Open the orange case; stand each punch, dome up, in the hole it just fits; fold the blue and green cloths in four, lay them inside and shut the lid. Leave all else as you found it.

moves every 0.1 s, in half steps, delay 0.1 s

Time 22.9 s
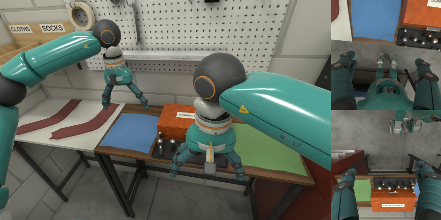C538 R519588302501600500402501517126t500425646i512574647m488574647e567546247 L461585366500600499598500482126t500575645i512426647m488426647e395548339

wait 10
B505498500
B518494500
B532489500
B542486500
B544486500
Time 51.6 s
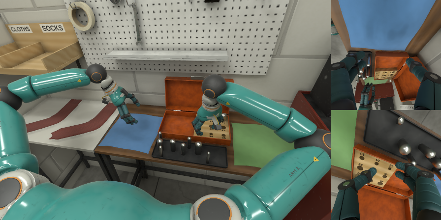C538 R534623369504597525404511473041t500471646i512529647m488529647e591590317 L460616396544589510509484598090t500554646i512447647m488447647e366568359

R471508469498474494500
R477508475500474494500
R481510481500472494500
R487510487500472492500
R492510490500476494500
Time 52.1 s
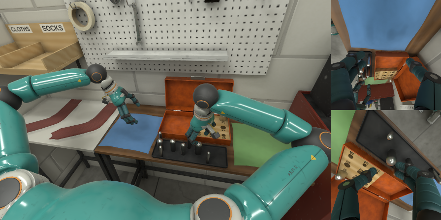C538 R528625363504597525414516452041t500471646i512529647m488529647e590591318 L460617396544589510509485598090t500554646i512447647m488447647e366568359

R496508492500486496500
R500506496
R500504498
hold
hold
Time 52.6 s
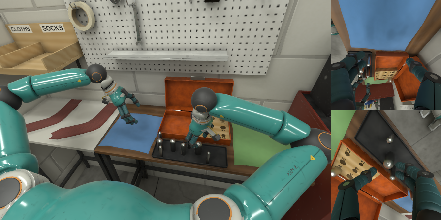C538 R527627362505597526419519445041t500471646i512529647m488529647e590592318 L460617396544589510509484598090t500554646i512447647m488447647e366568359

R500514502
R500528502
R500532500
R500528500
R500522500
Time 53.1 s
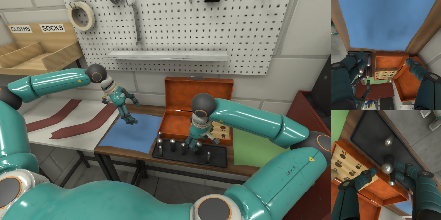C538 R528633362505597526419519445041t500471646i512529647m488529647e591594318 L460617396544589510509484598090t500554646i512447647m488447647e366568359

R498518500
R500512500
R500506500
hold
hold
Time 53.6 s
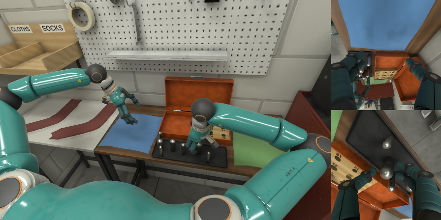C538 R527636362505597526419519445038t500472645i512527646m488527646e591596318 L460617396544589510509484598090t500554646i512447647m488447647e366568359

Ri500499500m500499500
Rt500504499i500497499m500497499
Rt500503500i500496500m500496500
Rt500505500i500495500m500495500
Rt500504500i500496500m500495500
Rt500504500i500495500m500495500
Rt500504500i500495500m500495500
Rt500504500i500495500m500495500
Rt500504500i500495500m500495500
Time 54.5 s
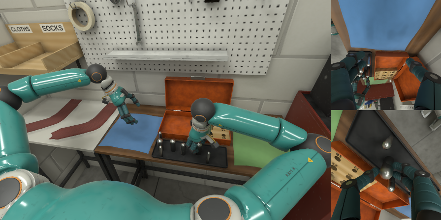C538 R527636362505597526419519445025t500478645i512521647m488520647e591596318 L460617396544589510509484598090t500554646i512447647m488447647e366568359

Rt500504500i500501500m500495500
Rt500504499i500497499m500497499
Rt500510496i500492497m500493497
Rt500514494i500488496m500490496
Rt500511496i500491498m500492497
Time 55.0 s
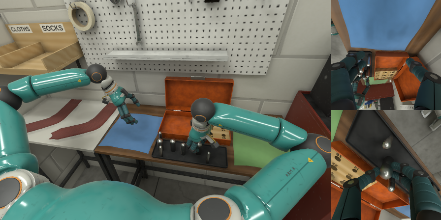C538 R527636362505597526419519445021t500481645i512519646m488518647e591596318 L460617396544589510509485598090t500554646i512447647m488447647e366568359

Rt500512496i500491497m500490497
hold
Ri500490497
Rt500513495
Rm500490496
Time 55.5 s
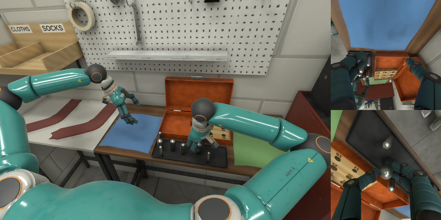C538 R527636362505597526419519445020t500481645i512518646m488517647e591596318 L460617396544589510509485598090t500554646i512447647m488447647e366568359

Rm500489496
Rt500514495
R500498500i500489496
R500488500t500515494
R502476502m500488496
R507458512t500516493i500487495m500487495
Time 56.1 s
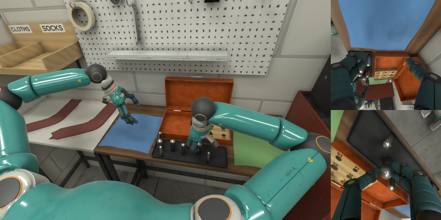C538 R527633362505597525419518445019t500481645i512518646m488517646e591595318 L460617396544589510509485598090t500554646i512447647m488447647e366568359

R513446523
R522452539
R531466553
R537478562
R539488570
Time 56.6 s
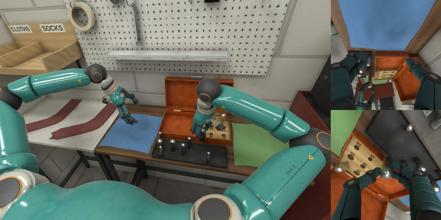C538 R534623374504597525419518445019t500482645i512518646m488517646e590592320 L460617396544589510509484598090t500554646i512447647m488447647e366568359

R539496572
R537500570
R535502568e489498517
R531504565e487500519
R529504559
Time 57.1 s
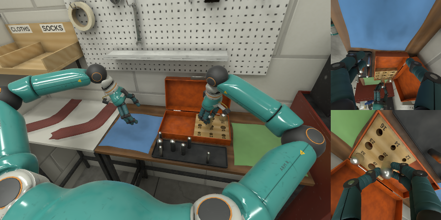C538 R545623393504597525419518445019t500482645i512518646m488517646e586593325 L460617396544589510509485598090t500554646i512447647m488447647e366568359

R525506553
R520504545
R516506537
R513506529
R509504524
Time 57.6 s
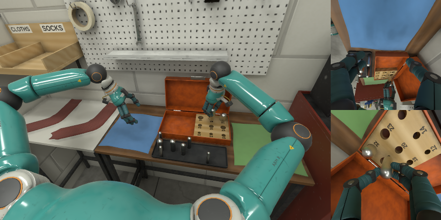C538 R550625404504597525419518445019t500482645i512518646m488517646e583595329 L460617396544589510509484598090t500554646i512447647m488447647e366568359

R507502518
R505502514
R502504510
R500502506
R500502502
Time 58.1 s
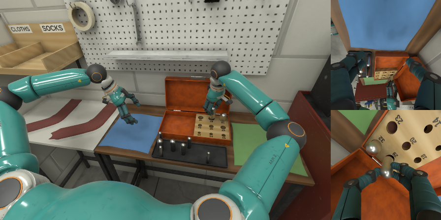C538 R551627408504597525419518445019t500482645i512518646m488517646e581595331 L460617396544589510509485598090t500554646i512447647m488447647e366568359

hold
hold
hold
R500502500498500502500
R498506498496500504500
R498506500494500504500
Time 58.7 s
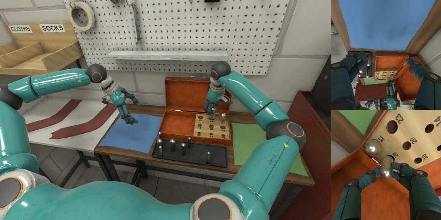C538 R551628408503597524418516444019t500482645i512518646m488517646e581596332 L460617396544589510509485598090t500554646i512447647m488447647e366568359

R500504502
R500506502498500502500
R502510500498500502500
R502512500498500502500
R500512500
